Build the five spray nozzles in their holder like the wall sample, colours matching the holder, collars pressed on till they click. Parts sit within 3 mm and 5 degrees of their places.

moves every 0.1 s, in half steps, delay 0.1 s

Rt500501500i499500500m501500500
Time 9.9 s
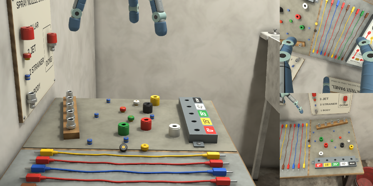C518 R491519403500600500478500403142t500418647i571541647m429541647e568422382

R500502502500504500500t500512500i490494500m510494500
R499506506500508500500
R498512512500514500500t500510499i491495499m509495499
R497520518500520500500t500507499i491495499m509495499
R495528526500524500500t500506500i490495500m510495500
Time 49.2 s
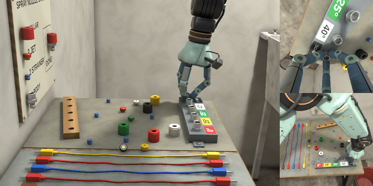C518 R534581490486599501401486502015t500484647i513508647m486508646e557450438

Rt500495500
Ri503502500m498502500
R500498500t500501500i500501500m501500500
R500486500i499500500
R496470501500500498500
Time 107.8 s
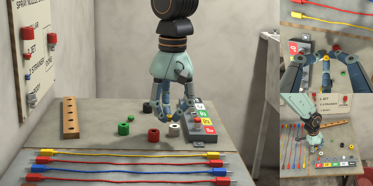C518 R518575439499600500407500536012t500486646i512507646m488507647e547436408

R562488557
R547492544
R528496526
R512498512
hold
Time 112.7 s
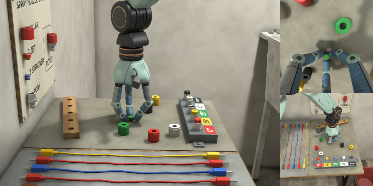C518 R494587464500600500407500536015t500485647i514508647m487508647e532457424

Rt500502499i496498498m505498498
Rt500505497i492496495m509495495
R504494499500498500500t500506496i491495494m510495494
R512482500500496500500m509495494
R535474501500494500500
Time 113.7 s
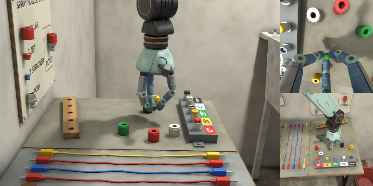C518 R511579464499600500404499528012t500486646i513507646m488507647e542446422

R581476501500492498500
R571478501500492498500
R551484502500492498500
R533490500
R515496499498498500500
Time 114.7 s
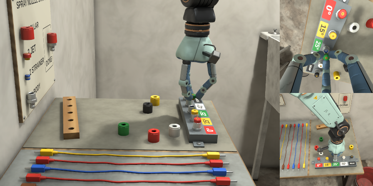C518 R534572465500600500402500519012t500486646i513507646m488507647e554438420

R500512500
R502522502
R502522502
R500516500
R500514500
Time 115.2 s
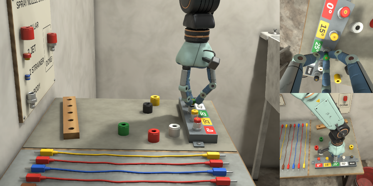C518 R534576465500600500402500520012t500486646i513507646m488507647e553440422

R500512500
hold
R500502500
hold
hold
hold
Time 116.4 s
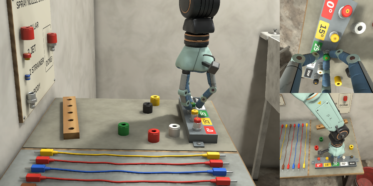C518 R534579465500600500402500520019t500482646i516508647m485508647e552441424

Ri502502500m497502500
R500496500t500495500i504503500m496503500
R500484500t500493500i506504500m494504500
R494474497
R467470483
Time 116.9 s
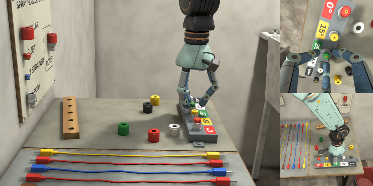C518 R534576465500600500402500520035t500474647i522513647m478513647e553440423

R434476471
R412494461
R404512457
R401522455
R401522455
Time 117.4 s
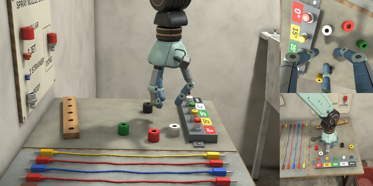C518 R511575454500600500402500520040t500472647i524514647m476514647e543442416

R405520455
R416518461
R436514471
R461508482
R481504492502500500500
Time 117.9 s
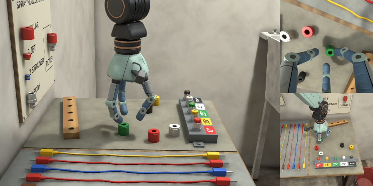C518 R492579446500600500402500520040t500472647i524514647m476514647e534447413

hold
R500500500
hold
hold
R500520500t500505500i495497500m505497500
R500536500
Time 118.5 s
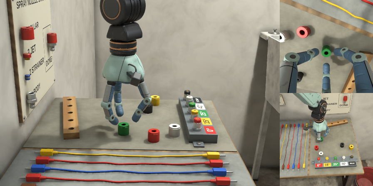C518 R490580445500600501402500520040t500472647i524514647m476514647e532449413

R500530500t500505500i495497500m505497500
R500516500t500505500i495497500m505497500
Rt500505500i495497500m505497500
Rt500505500i495497500m505497500
Rt500501500i498499499m502499499
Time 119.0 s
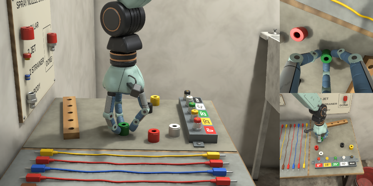C518 R490586445500600501402500520024t500480647i517510647m483510647e530452414

R502498500t500504498i494497497m506497497
R506490503500498500500t500507497i491495495m510494495
R517478509m509495495
R543470520500496500500t500506497
R568466529498496500500
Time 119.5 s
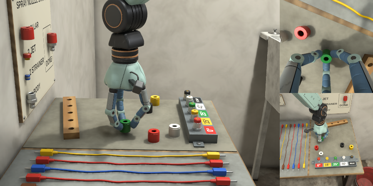C518 R493582446500600501402500518021t500481647i516509647m484509647e534448414

R585464537498496500500m508495496
R592466542500496500500
R594468542500496500500
R592468542500494500500
R588470539500494498500
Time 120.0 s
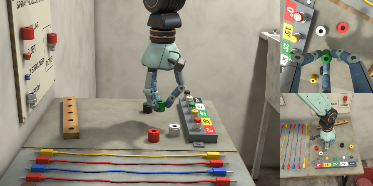C518 R515574456499600500401499515021t500481646i516509647m484509646e546440416

R581472536500496498500
R560478528
R535488517500498498500
R517494507
hold
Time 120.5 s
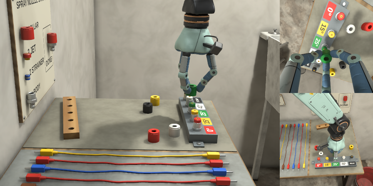C518 R534567465499600500401499511021t500481646i516509647m484509646e556435417

hold
hold
hold
R500514500t500514494i483490491m517491491
R500526502t500524487i471483480m529484480
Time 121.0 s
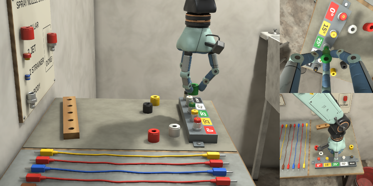C518 R534567465500600500401500511021t500481646i516509647m484509646e556435417

R500528502t500530481i465479470m535480471
R500524500i465480470
R500522498
R500522500t500528482m535479471
R500522500
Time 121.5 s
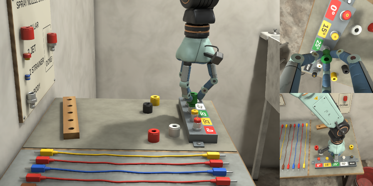C518 R534574465500600500401500511019t500483645i515509646m485509646e554438421

R500522500
R500522500
R500522500
R500520500
R500524500
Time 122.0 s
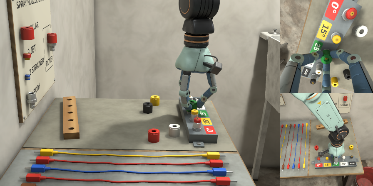C518 R534579465500600500401500511019t500483645i515509645m485509646e552442424

R500524502
hold
hold
R500510500t500522488i472484481m528484481
R500500500t500508497i489494495m510494495
R500500500t500499500i501500500m499500500
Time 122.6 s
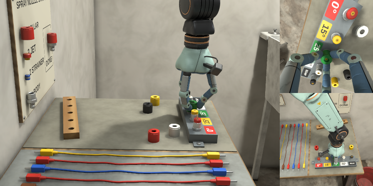C518 R534579465500600500401500511019t500483645i516509645m485509646e552441424

Rt500497500i502501500m498501500
Rt500496500i503502500m497502500
hold
Rm498501500
R500498500t500497500i504502500m496502500
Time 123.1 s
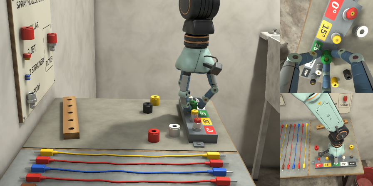C518 R534579465500600500401500511028t500478645i519511646m481511646e552442424

R500490500t500496500i504502500m495502500
R498478502t500496501i504502501
R491458504t500497501m497501501
R480448510
R455470524
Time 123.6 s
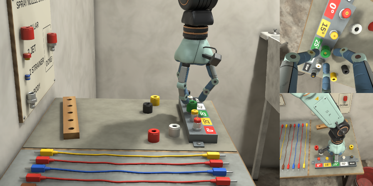C518 R532571466500600500401500511038t500473646i524513647m476514647e554438420

R432500538t500499500
R420522544
R422530544
R430532537
R441530531
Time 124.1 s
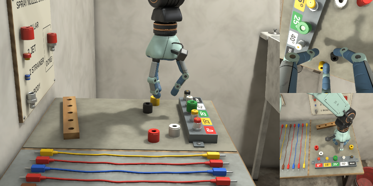C518 R512575477500600500401501511039t500472646i524513647m476514647e544449427

R459524523
R477518512
R491510504
hold
hold
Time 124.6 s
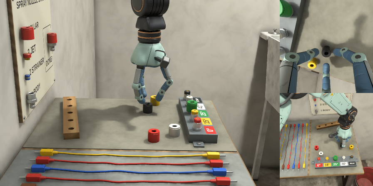C518 R506580480500600500401500511039t500472646i524513647m476514647e540454430

hold
hold
R500518500t500504500i495498500m505498500
R500536500
R498532500t500504500i495497500m505497500
R500518500t500504500i495497500m505497500
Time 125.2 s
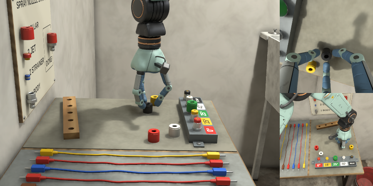C518 R506585480500600500401500511030t500476646i519512647m480512647e539457432

R500506500t500504500i495497500m505497500
Rt500504501i495497500m505497500
Rt500505500i499499499m501499499
R502498500t500502499i496497498m505497498
R506490501t500505497i491495495m509495495
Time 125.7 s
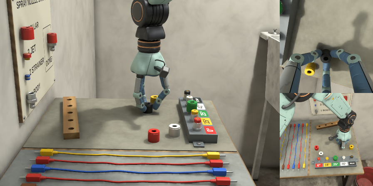C518 R506586480500600500401500511023t500480647i517510647m483510647e539458432

R511478504i490495495m510494495
R534466513t500506497m508495496
R557458519i491496496
R574454526
R580454528
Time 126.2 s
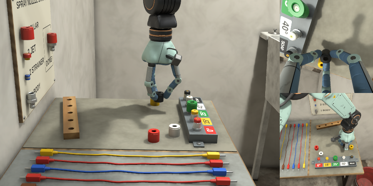C518 R517576484500600500401500511021t500480646i516509646m484509646e547450431

R580456528
R569464523
R551472520
R531484510
R515492505
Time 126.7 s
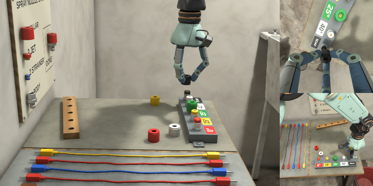C518 R534567490500600500401500511021t500480646i516509646m484509646e556444431

hold
hold
hold
hold
R496512497502500498500t500513494i483491491m517490491
R496524497504500499500t500523487i472484480m529484480
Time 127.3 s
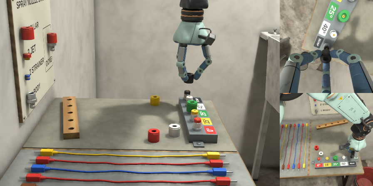C518 R534568490500600501401500511021t500480646i515509646m484509646e556444431

R496526497504500499500t500529482i465480471m535480471
R498524498t500529482
R500524498m534480471
R502522500i465480471
R500522500
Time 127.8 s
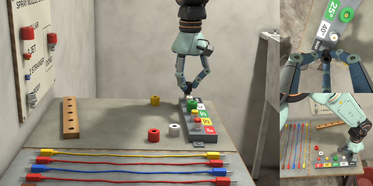C518 R534574489501600503401501511019t500482645i515508646m485509646e554447433

R500522500
R500522500
R500522500
R500522500
R500524500
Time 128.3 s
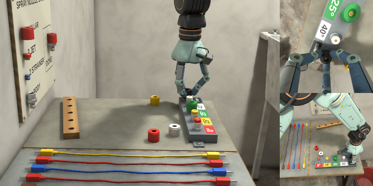C518 R534579489501600503401500511019t500481645i515508645m485509645e553450435

R500524500
hold
hold
R500510498t500521489i472484481m528484481
R500500498t500508497i489494495m510494495
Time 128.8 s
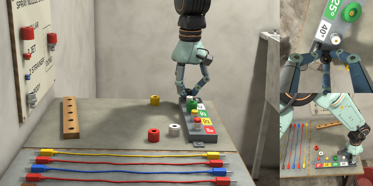C518 R534579490501600503401500511019t500481645i515508645m485509646e553450435

Rt500499500i501500500m499500500
R500502500t500497500i502501500m498501500
Rt500496500i503502500m497502500
hold
Ri502501500
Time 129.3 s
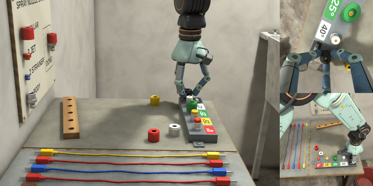C518 R534579489501600503401501511028t500476645i518510646m481511646e553450435

Ri504502500m497502500
R500492500t500497500i505503500m495503500
R500480500t500497501i505503501
R496460501t500497501
R487436502498500502500
R466450508
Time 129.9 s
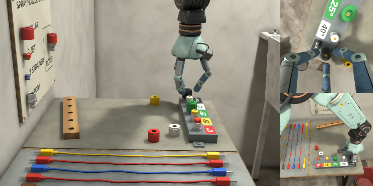C518 R533573490501600503401500511038t500473646i524513647m477514646e554446431

R436496516
R419536519498500500500
R421552517
R440546513498500502500
R462532507
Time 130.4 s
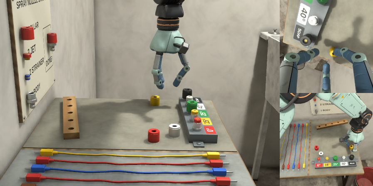C518 R515576493501600500401501511039t500473646i524513647m476514646e545456436

R481518504
R493508503
R498502502
hold
hold
hold
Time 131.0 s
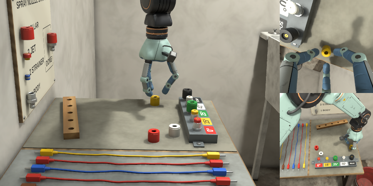C518 R511579494500600500401500511039t500473646i524513647m476514646e544459438

R500518500t500505500i495498500m503498500
R500536498
R500532500t500505500i495498500m503498500
R500518500t500505500i495497500m503498500
Rt500505500i495497500m503498500
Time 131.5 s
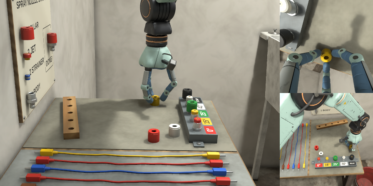C518 R511585494500600500401500511028t500479646i518511647m480512646e542462439

Rt500505500i495497500m503498500
Rt500502500i499499499m504498500
R502498500t500502499i497498498m502499499
R503488496500498500500t500505497i492495496m506496497
R507476487500494500500t500506497m506496497
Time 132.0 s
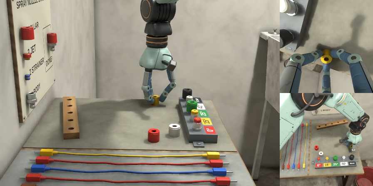C518 R512585494500600500401500511023t500481647i516510647m482511647e542462439

R519464463500492500500t500504498i493496497m505497498
R533458435500492500500
R542458417498492500500t500504498
R546464409498492498500
R548466407498490498500t500505498i493496497m506497497
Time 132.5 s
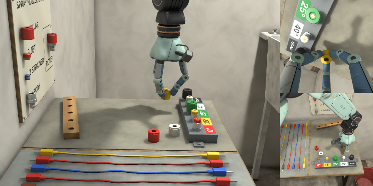C518 R521574476500600500400500503022t500482646i516509647m482510646e548445427

R548466407498490500500t500506498i492495496m507496497
R546468411498490500500
R540474418500492500500
R530486441498494500500
R519496465498494498500t500505498i493496497m506497498
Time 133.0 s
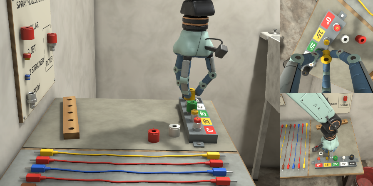C518 R532567454499600501400499495022t500482646i516509646m482510646e556432411

R509500485i494496497m505497498
Rt500504499i494497498m504497498
R500500500
Rt500504498
hold
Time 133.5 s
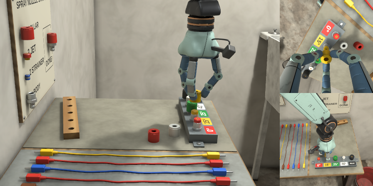C518 R533567452500600500400500493022t500481647i516509647m482510646e557432410

hold
R500512498t500510496i488492494m512494495
R502524498t500517492i479487487m520489488
R502526500t500522488i474484481m526485483
R500524500i473484481
